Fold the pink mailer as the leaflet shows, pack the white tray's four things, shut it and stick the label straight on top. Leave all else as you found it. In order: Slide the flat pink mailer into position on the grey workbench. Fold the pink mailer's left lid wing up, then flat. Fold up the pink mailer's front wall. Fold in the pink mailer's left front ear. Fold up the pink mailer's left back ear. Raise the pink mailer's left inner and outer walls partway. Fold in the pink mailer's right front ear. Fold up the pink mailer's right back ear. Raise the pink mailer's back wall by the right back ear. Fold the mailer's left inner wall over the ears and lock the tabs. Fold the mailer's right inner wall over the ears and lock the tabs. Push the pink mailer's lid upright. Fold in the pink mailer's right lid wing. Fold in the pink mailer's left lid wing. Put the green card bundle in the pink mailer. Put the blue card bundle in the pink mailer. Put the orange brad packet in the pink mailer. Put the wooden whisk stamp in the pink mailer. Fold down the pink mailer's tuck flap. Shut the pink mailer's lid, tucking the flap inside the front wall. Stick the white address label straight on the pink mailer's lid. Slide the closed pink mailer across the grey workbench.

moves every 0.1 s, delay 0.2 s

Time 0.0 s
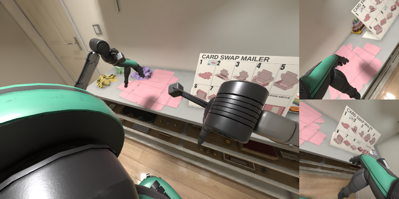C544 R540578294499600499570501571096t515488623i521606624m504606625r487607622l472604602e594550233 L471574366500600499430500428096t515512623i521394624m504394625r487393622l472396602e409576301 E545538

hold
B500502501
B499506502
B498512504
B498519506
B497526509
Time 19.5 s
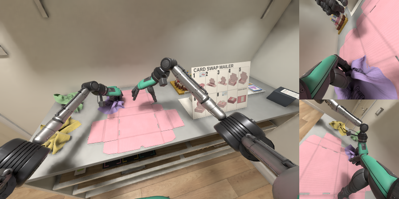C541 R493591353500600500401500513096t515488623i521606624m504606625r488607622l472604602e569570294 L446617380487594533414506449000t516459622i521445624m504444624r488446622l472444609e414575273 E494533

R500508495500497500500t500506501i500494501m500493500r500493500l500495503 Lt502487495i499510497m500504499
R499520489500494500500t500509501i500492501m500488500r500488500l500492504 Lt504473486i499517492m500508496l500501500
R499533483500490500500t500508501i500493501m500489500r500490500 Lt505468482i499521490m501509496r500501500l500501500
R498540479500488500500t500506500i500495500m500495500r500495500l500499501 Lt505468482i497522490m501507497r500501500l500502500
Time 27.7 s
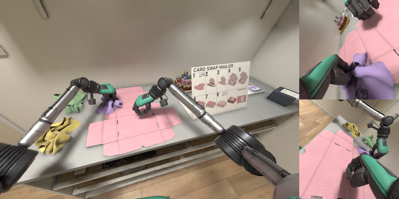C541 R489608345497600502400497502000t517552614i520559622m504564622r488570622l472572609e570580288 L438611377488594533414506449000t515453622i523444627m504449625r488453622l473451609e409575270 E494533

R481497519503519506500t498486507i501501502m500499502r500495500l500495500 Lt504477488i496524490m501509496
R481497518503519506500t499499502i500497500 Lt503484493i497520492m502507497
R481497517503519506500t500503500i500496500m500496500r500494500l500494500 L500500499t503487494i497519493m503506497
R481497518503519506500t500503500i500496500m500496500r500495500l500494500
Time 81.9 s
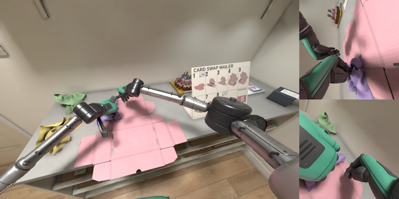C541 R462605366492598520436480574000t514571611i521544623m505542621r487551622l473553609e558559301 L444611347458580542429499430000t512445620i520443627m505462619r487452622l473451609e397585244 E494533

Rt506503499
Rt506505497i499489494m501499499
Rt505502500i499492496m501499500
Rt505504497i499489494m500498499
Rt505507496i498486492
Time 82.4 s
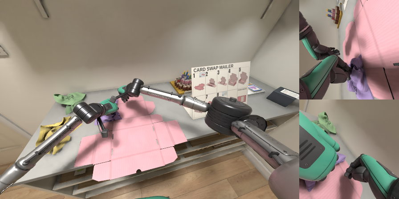C541 R462605366492598520436480574000t514571610i520542622m505542621r487551622l473553609e558559301 L444611347458580542429499430000t512445620i520443627m505462619r487452622l473451609e397585244 E494533

Rt505503498i499488493m500499499
Rt506497503i499494497m501501501
hold
Rt505501500i499492496m501500500
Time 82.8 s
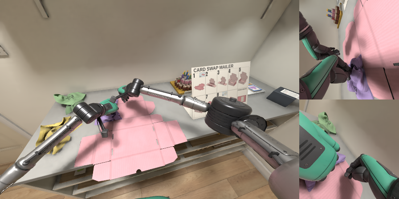C541 R462605366492598520436480574000t512571610i520541621m504542621r487551622l473553609e558559301 L444611347458580542429499430000t512445620i520443627m505462619r487452622l473451609e397585244 E494533

Rt503500500i497493496
Rt503501500i497491495m500499499
Rt504505497i498486493m500498499
Rt505506496i497486493
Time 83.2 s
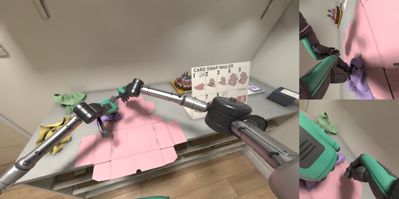C541 R462605366492598520436480574000t514571610i521543622m505542621r487551622l473553609e558559301 L444611347458580542429499430000t512445620i520443627m505462619r487452622l473451609e397585244 E494533

Rt504501500i498489495m500499500
Rt504496503i499492496m500501501
Rt504493505i499493496m500502501
Rt504493505i498494497m500503501
Rt504497503i497493497m500501501
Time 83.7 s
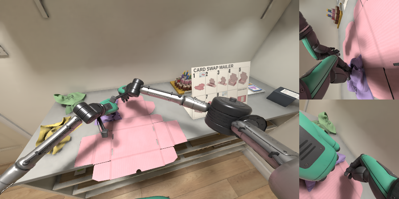C541 R462605366492598520436480574000t514570611i522543623m504542621r487551622l473553609e558559301 L444611347458580542429499430000t512445620i520443627m505462619r487452622l473451609e397585244 E494533

Rt504500501i497491496m500501500
Rt504497503i499489495m500502501
Rt504493505i500491496m500503502
Rt502479511i497502500m500507503
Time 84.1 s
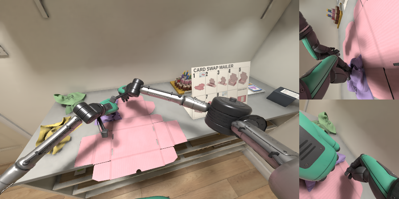C541 R462605366492598520436480574000t514570611i523545624m504542621r487551622l473553609e558559301 L444611347458580542429499430000t512445620i520443627m505462619r487452622l473451609e397585244 E494533

Rt501477511i497504501m500507503
Rt503496503i497491496m500502501
Rt504504498i497485493m501500500
Rt504503498i497486493m500501500
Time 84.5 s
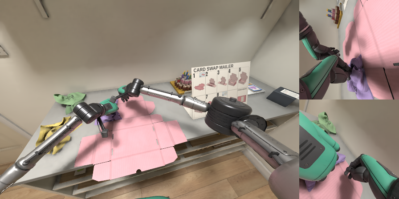C541 R462605366492598520436480574000t514569612i522547624m505542621r487551622l473553609e558559301 L444611347458580542429499430000t512445620i520443627m505462619r487452622l473451609e397585244 E494533

Rt503499501i497488494m500501501
Rt503503498i497486492m499500500
Rm500500501
Rt505501500i498489495m500501501
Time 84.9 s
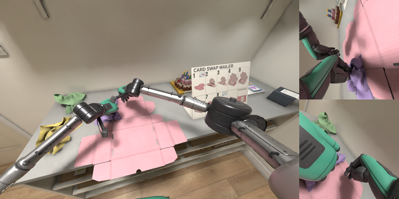C541 R462605366492598520436480574000t513569611i521544623m504541621r487551622l473553609e558559301 L444611347458580542429499430000t512445620i520443627m505462619r487452622l473451609e397585244 E494533

Rt505501500
Rt504500501i499490495
R501499500t504495504i498492496m500503501
R507495500t504496503i499491496
R514491501t505500501i499489495m500502501 L499500500
R518489501t504501500i498488494m500501501 L497500501500499498500
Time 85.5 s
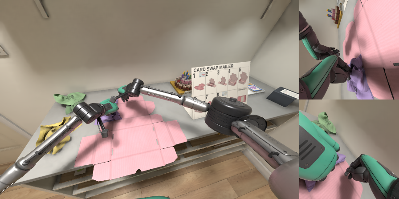C541 R462605366492598520436480574000t513569612i520546623m504541621r487551622l473553609e559558301 L444611347458580542429499430000t512445620i520443627m505462619r487452622l473451609e397586244 E494533

R519489501t503499501i497490495m500502501e518492500 L494500503499499496500
R519489501t503497503i497492496 L492501504498500494500
R518489501t504499501i499489495m500502501 L492501504498500494500t506490495i499523491
R518489501t505503499i500487493m500501500 L492501504498499494500t506487493i499525490m500497503
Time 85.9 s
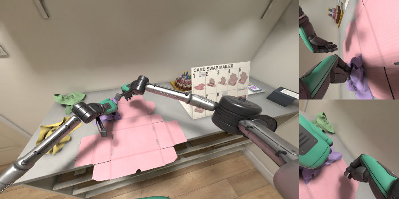C541 R469600366492598520436479574000t513569612i519546624m505541620r487551622l473553609e566556301 L442612348461582541429501429000t512445620i520443627m505462619r487452622l473451609e396585243 E494533

R517490501t504500500i499488494m500501501 L493500504499499494500i498524491
R511494500t505502499i499487493 L495500502t504492496i496519493m499495504
R504498500t505505497i499487493m501500500 L498500500
Rt505504498m500501500
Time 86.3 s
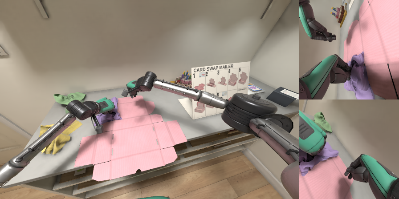C541 R476596367492598520436479574000t513569612i520545623m505541620r487551622l472553609e572555300 L439612349468586539430506429000t513446620i522445627m505462619r487452622l473451609e395584243 E494533

R500499500t505507495i499486492m500499499 Li498520492
Rt505509494i498484491m500498499 Li499519493
Rt506508494i498485492m500499499 Lt505503501i500509497m498487506r499492501l497493501
Rt506505497i499488494m501500500 Lt503525504i500491499m498471507r499480501l497480502
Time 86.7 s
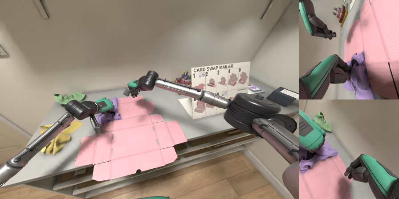C541 R477596367492598520436480574000t513570611i520543622m504541620r487551622l473553609e572554300 L439613349468586539430506429000t511446620i520444627m505462619r487452622l473451609e395584243 E494533

Rt506502500i499490495m500501501 L500500500t502538505i498475500m498461507r499469501l499473501
Rt506506497i498487493m500499500 Lt503541506i499475499m498464508r500480499l502479499
Rt505507495i498485491 Lt500533502i498483498m501482502r501491498l502489499
Rt505500501i499490495m500501501 Lt500511499i498494498m501491499r501495499l502492498
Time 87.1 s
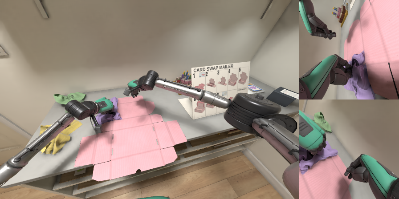C541 R477596367492598520436480574000t513570611i520545623m505541620r487551622l473553609e572554300 L439613349468586539430506429024t516470624i523428627m503434626r486427623l470428611e395584243 E494533

Rt505498502i499492496m500502501 Lt499502499i499499499l501495499
Rt505500501i499492496m501501501 Li500501500
Ri500490495
Rt506504498i500487494m501500500
